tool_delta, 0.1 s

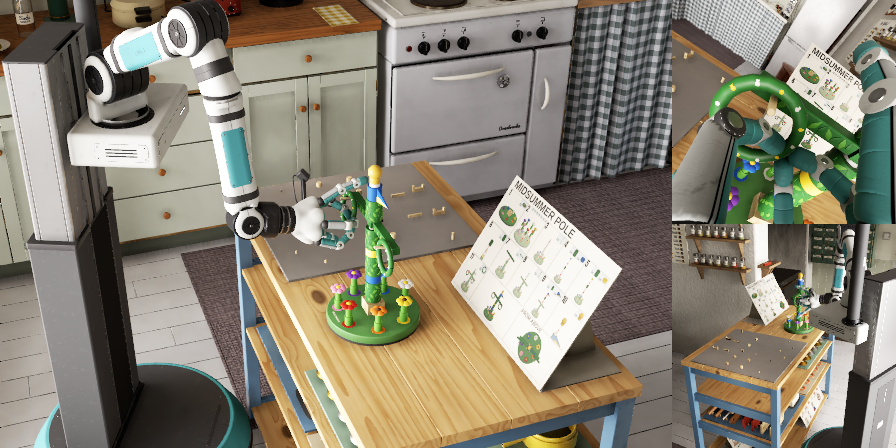R 32 1054 1830, 91 21 35, 27 33 -90, 9, tips 0 -12 133, 93 -30 143, 8 10 133, -8 10 133, -102 -33 139. Base. Camera 2073, 0 50 86, 100 1 0

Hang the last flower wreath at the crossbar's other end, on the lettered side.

R499500501500500500491t500504498i500500500m500496498r500496498l500500500 B500500500
